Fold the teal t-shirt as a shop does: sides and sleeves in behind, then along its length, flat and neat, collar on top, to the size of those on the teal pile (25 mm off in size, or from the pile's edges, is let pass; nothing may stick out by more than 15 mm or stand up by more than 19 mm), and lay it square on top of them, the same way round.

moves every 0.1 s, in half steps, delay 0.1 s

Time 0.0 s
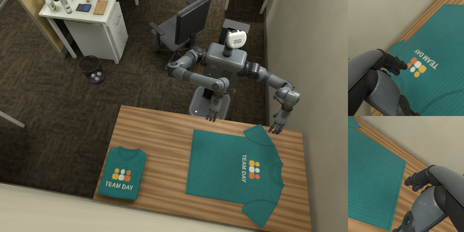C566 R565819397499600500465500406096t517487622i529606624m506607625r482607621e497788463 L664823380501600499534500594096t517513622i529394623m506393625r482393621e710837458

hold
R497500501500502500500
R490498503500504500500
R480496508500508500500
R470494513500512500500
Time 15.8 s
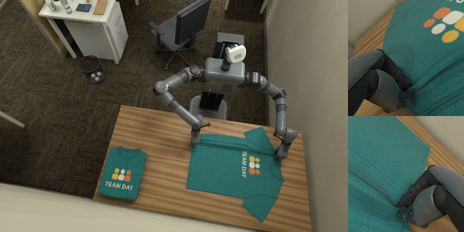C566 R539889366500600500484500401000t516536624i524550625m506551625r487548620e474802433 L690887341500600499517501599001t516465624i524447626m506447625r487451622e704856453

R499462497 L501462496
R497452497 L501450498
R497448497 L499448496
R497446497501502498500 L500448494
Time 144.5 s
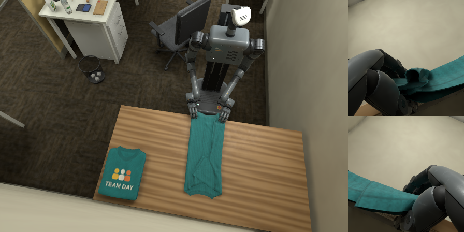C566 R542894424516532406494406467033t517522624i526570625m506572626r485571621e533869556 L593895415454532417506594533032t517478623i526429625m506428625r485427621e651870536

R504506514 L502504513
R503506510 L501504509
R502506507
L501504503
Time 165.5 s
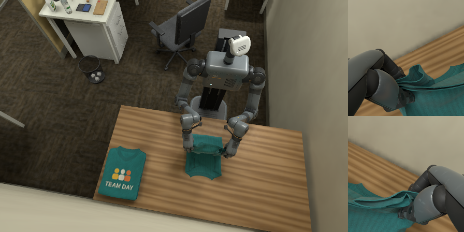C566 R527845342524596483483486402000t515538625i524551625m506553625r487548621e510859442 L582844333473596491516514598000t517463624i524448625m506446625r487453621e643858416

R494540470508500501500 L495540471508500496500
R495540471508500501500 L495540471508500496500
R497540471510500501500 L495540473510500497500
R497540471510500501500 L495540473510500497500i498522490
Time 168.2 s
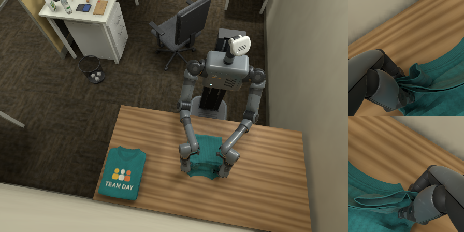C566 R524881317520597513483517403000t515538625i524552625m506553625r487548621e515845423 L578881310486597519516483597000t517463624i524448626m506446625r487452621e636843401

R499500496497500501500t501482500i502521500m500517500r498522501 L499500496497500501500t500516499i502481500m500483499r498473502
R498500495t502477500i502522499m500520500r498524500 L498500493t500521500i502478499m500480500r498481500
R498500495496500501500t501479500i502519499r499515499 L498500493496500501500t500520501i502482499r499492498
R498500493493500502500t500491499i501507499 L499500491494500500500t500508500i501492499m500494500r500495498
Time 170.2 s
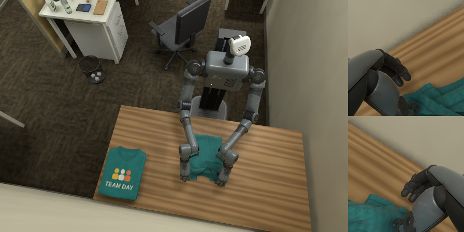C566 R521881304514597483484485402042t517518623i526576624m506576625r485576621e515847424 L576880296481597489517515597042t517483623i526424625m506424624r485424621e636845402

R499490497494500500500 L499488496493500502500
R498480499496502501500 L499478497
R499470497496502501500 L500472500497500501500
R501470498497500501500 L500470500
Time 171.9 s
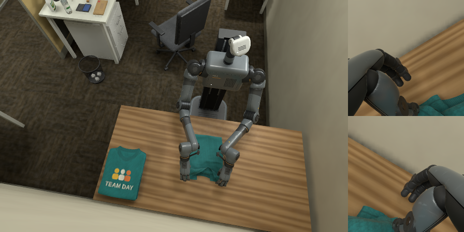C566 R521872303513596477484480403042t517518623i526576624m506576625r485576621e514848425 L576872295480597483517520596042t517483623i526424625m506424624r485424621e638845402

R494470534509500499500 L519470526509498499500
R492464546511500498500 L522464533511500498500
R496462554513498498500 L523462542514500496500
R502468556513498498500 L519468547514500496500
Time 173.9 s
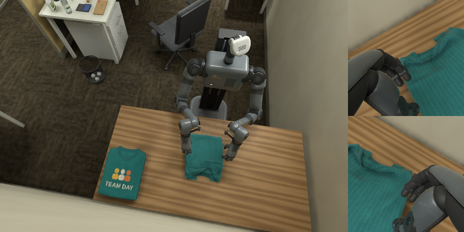C566 R525857349523597510483514402042t517518623i526576624m506576625r485576621e510858441 L587857338482597516516486598042t517483623i526424625m506424624r485424621e650855413

R504504514 L499504515
R506506525503500499500 L500506525502500501500
R507510534 L500508536504500501500
R509512541503500499500e496516530 L502512543504500501500
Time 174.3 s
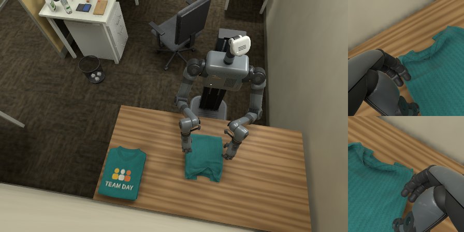C566 R526858352523597511484515402042t517518623i526576624m506576625r485576621e510859443 L587858341482597517516486598042t517483623i526424625m506424624r485424621e650856415

R509512546505500498500 L502512547504500501500
R511512548 L502512547504500501500
R511512546503500497500 L500512547504500501500
R511512546503500497500 L502512547506500502500
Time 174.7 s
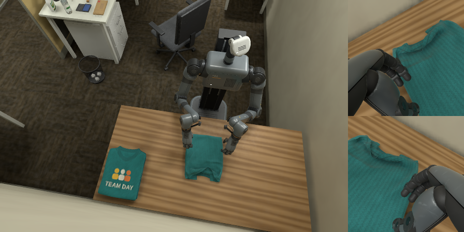C566 R528860361525596513484517403042t517518623i526576624m506576625r485576621e510863451 L587860351481596519516484597042t517483623i526424625m506424624r485424621e652860421

R509512546505500498500 L502512547
R508512543 L501512545504500499500
R508512539503500499500 L501510539504500499500
R507508528503500499500 L501508528504500501500
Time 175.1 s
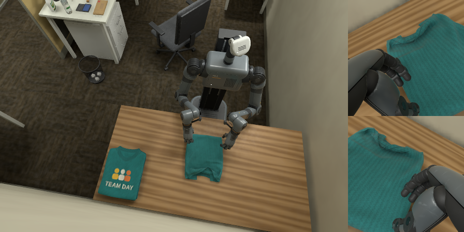C566 R530863371526595515484520403042t517518623i526576624m506576625r485576621e511866459 L588863361480595522516481597042t517483623i526424625m506424624r485424621e654864428

R505504517503500499500 L500506517
L501502509
R499502502
L500500500
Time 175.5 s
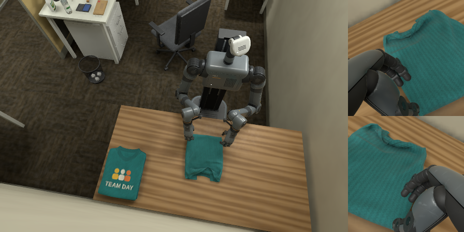C566 R531864376527595516484521404042t517518623i526576624m506576625r485576621e512867463 L588864366479595524516479596042t517483623i526424625m506424624r485424621e654865431

R500500500
Rt500498500i500502500m500502500r500502500 Lt500502500i500498500m500498500r500498500
R502500501497500503500 L499500502497500497500
R501500503495500507500m500501500r500502500 L496500505493498495500
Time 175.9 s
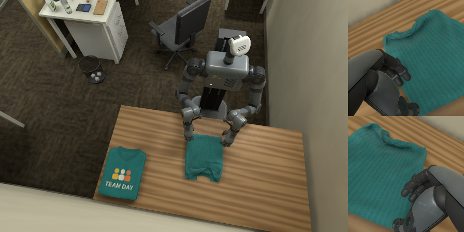C566 R531864376527595516484521404044t517517623i526577624m506577625r485577621e512867463 L588865366480595524516479596044t517484623i526423625m506423624r485423621e654865431

R501502504490498511500 L492502510486498491500
R500504506486496516500 L491504514481498489500
R502510507482496521500 L490508516477498488500e521496505
R502516507480496521500 L490514518476498485500
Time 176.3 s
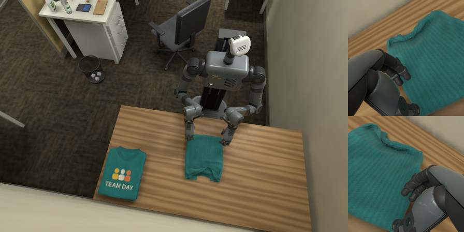C566 R531865376517598508484511402046t517516623i526578624m506578625r485578621e510868466 L586865368486598512514490599046t517484623i526422625m506422624r485422621e656865432

R501522509481496519500 L492520516477498486500
R501526509483496517500 L493524514480500491500
R502530507485496514500 L493526513482500491500
R504532508486496510500 L494530511483500494500
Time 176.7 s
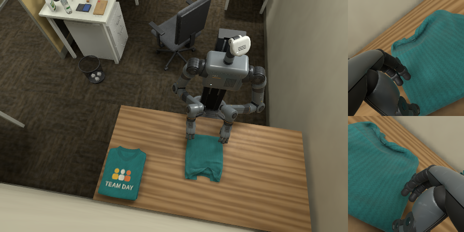C566 R531870377503600494487495401046t517516623i526578624m506578625r485578621e507867477 L585870370496600495513505599046t517484623i526422625m506422624r485422621e661865434

R502536507487498506500 L497534509486500497500
R500538506489498502500 L499536508490500499500
R500544506491500501500 L500540506491500501500
R501546504 L501542504
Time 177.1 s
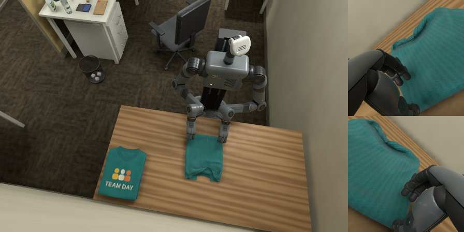C566 R531878379499599485489485402046t517516623i526578624m506578625r485578621e506867487 L584877372498599486513515598046t517484623i526422625m506422624r485422621e665865438

R501536503496500501500 L501534503497500501500
R499522502 L499522502
R499510502 L500512500498500499500
hold
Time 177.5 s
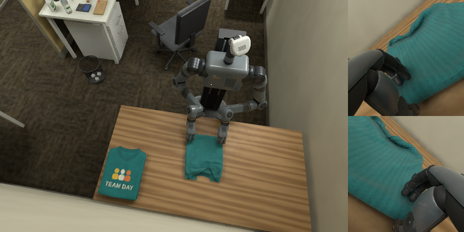C566 R531884379498598483489483402046t517516623i526578624m506578625r485578621e507866493 L585884372498599483513517598046t517485623i526422625m506422624r485422621e667865442

hold
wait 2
R498502499 L500500500
L500502500
R501502498
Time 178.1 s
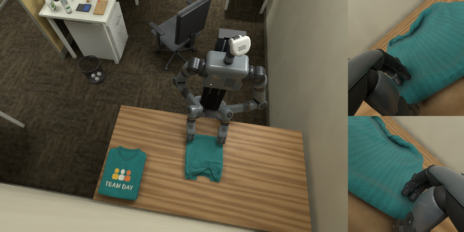C566 R531885379498598483489483402046t517516623i526578624m506578625r485578621e507866493 L585884372498598483513517598046t517485623i526422625m506422624r485422621e667865442

R501502498 L500502500
R500502500 L500502500
R500502500 L500504500
R500502500
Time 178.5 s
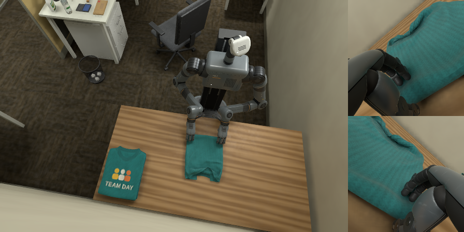C566 R531885379498598483489483402046t517516623i526578624m506578625r485578621e507866493 L585884372498598483513517598046t517484623i526422625m506422624r485422621e667865442

R500502500 L500502500
R500502500 L500502500
R500502500 L500502500
L501502498
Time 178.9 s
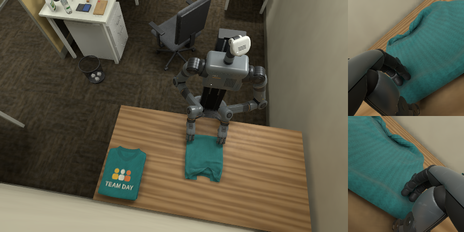C566 R531886379498598483489483402046t517516623i526578624m506578625r485578621e507866493 L585885372498598483513517598046t517485623i526422625m506422624r485422621e667865442

R500502500 L501504498
hold
L500502500
L500502500
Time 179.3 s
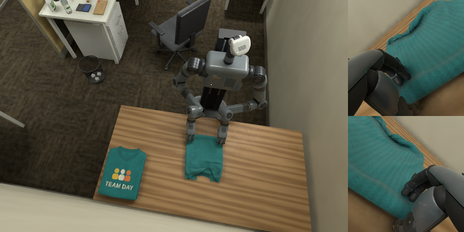C566 R531886379498598483489483402046t517516623i526578624m506578625r485578621e507866493 L585886372498598483513517598046t517484623i526422625m506422624r485422621e667865442

R500502500m500500499
hold
hold
hold
R500502500496500501500 L500502500497500501500
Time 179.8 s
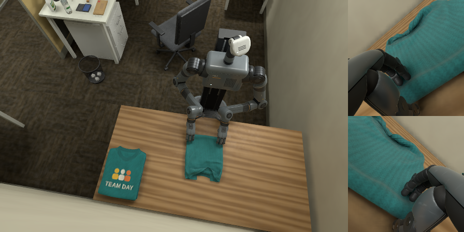C566 R531886379498598483489483402046t517516623i526578624m506578624r485578621e507866493 L585886372498598483513517598046t517485623i526422625m506422624r485422621e667865443

R499504502491500501500m500500501 L499504502495500502500
R499504502489500500500 L499504502493500502500
R499506502489500500500 L499504502494500500500
R500506500493500502500
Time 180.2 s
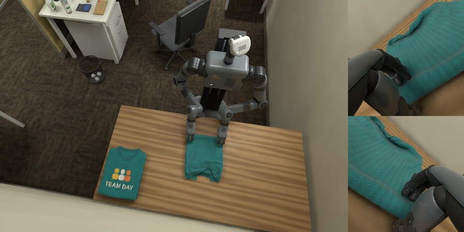C566 R531886379498597477489477403046t517516623i526578624m506578624r485578621e508866496 L585886372497598479513521597046t517484623i526422625m506422624r485422621e668865444

R500508500
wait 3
Rt500499501
R499508497t500503500i500497500m500496500r500497500 Lt500496500i500504500m500503500r500504500
Rt500509500i499491500m500490500r501491500 Lt500490500i499509500m500509500r501509500
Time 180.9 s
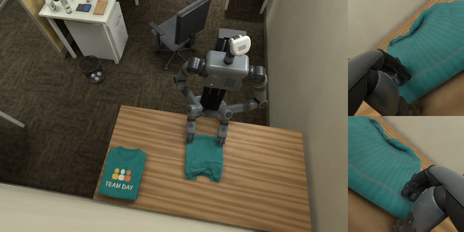C566 R531886379497597475489474404046t517516623i526578624m506578625r485578621e509865498 L585887372497598478513522597046t517485623i526422625m506422624r485422621e669865444

R499506497502500501500t500512500i499489500m500488500r501488500 L499500497502500501500t500488500i499512500m500512500r501511500
R499506497503500499500t500505500i500498500m500499500r500495500 Lt500495500i500502500m500501500r500504500
R499502497503500499500t502517496i499491498m500495498r500495500 L501500498503500499500t502483496i499509498m500504499r500504500
Rt503528490i499484495m500491496r500496500 L502498501503500499500t503472490i499516495m500508497r500504500
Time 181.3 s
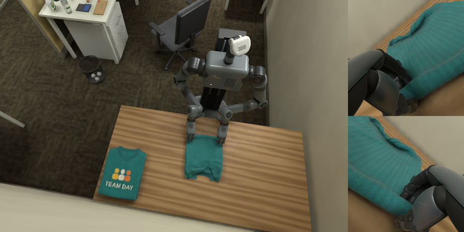C566 R531886379498597476489476404028t517525624i526569625m506569625r486568621e508866497 L584887372497598479513522597027t517475623i526431625m506431625r486432621e668865444

R500500500504500501500t503530489i499482495m500489497 L500498500503500499500t503471489i499518495m500510497
R500498500t502519492m500491498r500497500 L500500500503500499500t502481492i499513496m500508498r500504500
R500498500503500499500t501512495i499490497r500497500 L500500500t501487496i499512497r500503500
R500500500503500499500t501508497i499492498m500494499r500496500 L500498500502500501500t501491497i499511497m500505499r500503500
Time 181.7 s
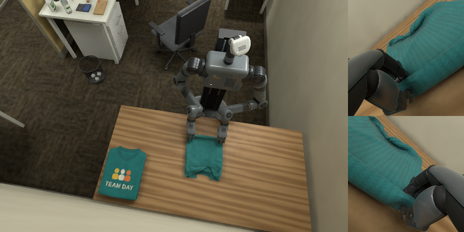C566 R531886379497598478489478403005t518542619i525561623m506564623r486564621e508866496 L585886372498598481513520597006t518458619i525437623m506435623r486436621e668865443

R500500500504500499500t500503499i500494499m500495499r500496500 L500498500504500501500t500495499i499509498m500504499r500503500
R500500500t500500501i500496500m500496500 L501500498504500499500t500499500i499506499m500504500r500503500
R498498499t499498502i500498500m500497500r500498500 L501500498t500502501i500504499m500503500r500503500
R498498499502500501500t499497501i500499500r500498500 Lt500503501i500503499m500502500
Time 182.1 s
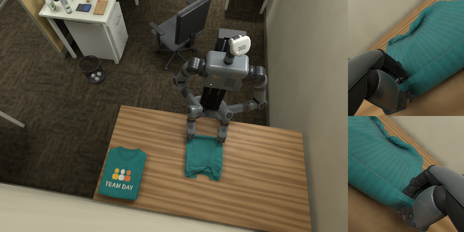C566 R531886379498598480489480403007t518539621i525561624m506563624r486560621e508866495 L585886372497598483513517598007t518460621i525437624m506436624r486440621e667865443

R500500500t499498501r500498500 Lt499503501i500502500m500501500
Rt500498501r500498500 Lt499502501i500501500r500501500
Ri500500501 Lt499502501
Rt500499500m500499500 L500500500
Rr500499500 Lt500501500
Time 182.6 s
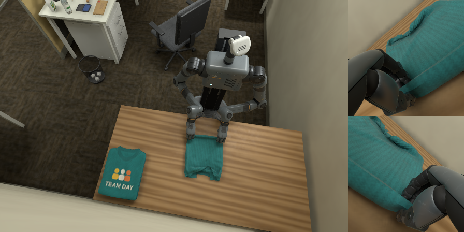C566 R531886379498598481489481402012t517533623i525561624m506562624r487557621e508866494 L585886372498599483513517598013t517467623i525438624m506437624r486442621e667865443

Rm500498500 Lr500501500
Li500500501
Rm500499500
hold
Ri500501500
Li500500499
Rt500502500i500500499 Lt500499500i500501499
Rt500511497i500495498m500496498 Lt501490497i500506498m500503499
Rt502522492i499489496m500493497 Lt502479493i499512496m500506498
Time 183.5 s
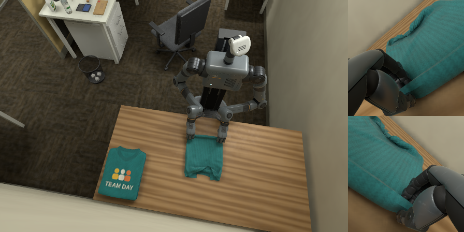C566 R531886379498598481489481402012t517532623i525561624m506561625r487556621e508866494 L585886372498599483513517598013t517467623i525438624m506438624r487443621e667865443

Rt503530487i499484494m500490496 Lt504470486i499517493m500509496
Lt503474488
Ri499484494 Lt503475488m500508497
R500502500t504525488m500489496r500499500 Li499517493r500501500
Rr500498500 Lt504475488i499518493m500509497
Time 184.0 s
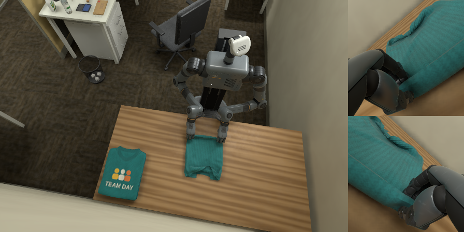C566 R531886379498598481489481402004t517540622i525559624m506561625r487556621e508866494 L585886372498598483513517598005t517461621i525439624m506440624r487443621e667865443

Ri499483493
Rt504526487m500488495r500498500 Lt504474488r500501500
Li498519493m500509496r500502500
hold
Lm500510496
Ri499482493 Lt503474487i498520492
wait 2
Lt504473487
hold
Rt504527487 Lr500501500
Lm500510496
Rr500499500
hold
Li498521492
Lr500501499
hold
Lm500511496r500502500
Lt504472487
hold
Li498521491
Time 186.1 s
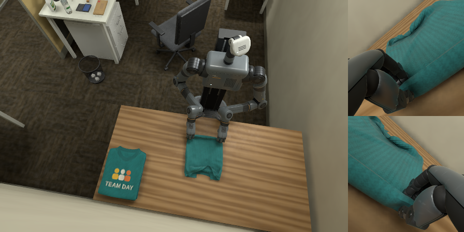C566 R531886379498598481489481402004t517540622i525559624m506561625r487553621e508866494 L585886372498598483513517598004t517461622i525439625m506441625r487446622e667865443

Lt504471486i498522491m500511495r500502499
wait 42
R498498499500502500500 L499498497
R499494497 L499494496
R500486494500502500500 L499486491498502499500
R498476493500504500500m500488495 L498476489
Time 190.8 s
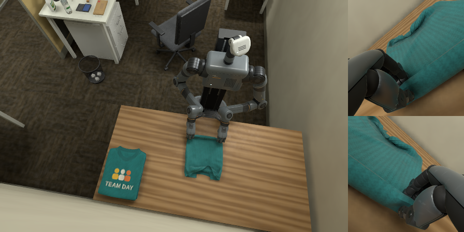C566 R531885378498598481488481403004t517540622i525559624m506561625r487553621e508866494 L584885371498598483513517598004t517460622i525439625m506441625r487447621e667865442

R497466490498504499500 L498468487497502501500
R498462487498504499500m500488495 L497462484497504501500
R498458487498504499500 L497456480496504501500
R498456487497504501500 L497456480496502501500
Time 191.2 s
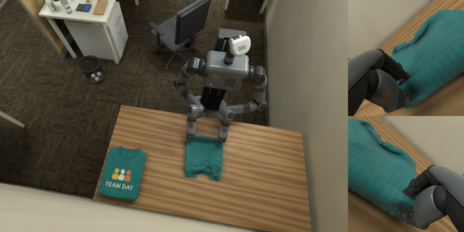C566 R530877376497598480485479403003t517540622i525559624m506560625r487553621e508867489 L584877368497598481515520597004t517460622i525439625m506441625r487447621e666865439

R499456485497504501500 L498456482496502501500e495492473
R499456485497502501500i498481492 L498456482496502501500
R498456487497500501500 L498456482496500501500
R496454486496500501500 L497456484496500501500
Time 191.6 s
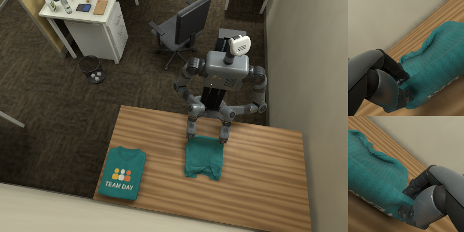C566 R530868373496597478483477404003t517540622i525559624m506560625r487553621e509868482 L583868364496597477516523596004t517460622i525439625m506441625r487447621e664863434

R496454486496500501500 L497456484496500501500
R498456487496500501500 L497456484493500502500
R499456485496500501500 L496454486
R497454484494500500500 L498454487496500501500
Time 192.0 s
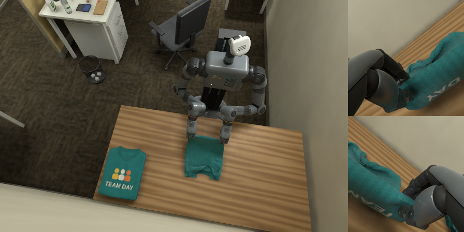C566 R529858370496597475483474405003t517540622i525559624m506560625r487553621e509868475 L583858360496596474516527595004t517460622i525439625m506441625r487447621e661862429

R496454486493500502500 L498456487494500500500
R498458487495500502500e490492467 L498458487493500502500e494488475
R498464489496500501500 L498464489495500502500
R497470490496500501500 L499472491496500501500
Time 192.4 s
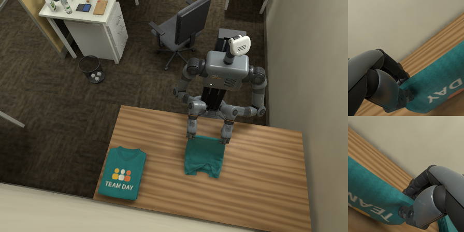C566 R529849366495595470484470406003t517540622i525559624m506560625r487553621e508867468 L582848357495595470516531594004t517460622i525439625m506441625r487447621e658860423

R498478493m500488495 L499480496
R499488496 L501486498
R501494498498500499500r500499500 L500494500
Rt504527487
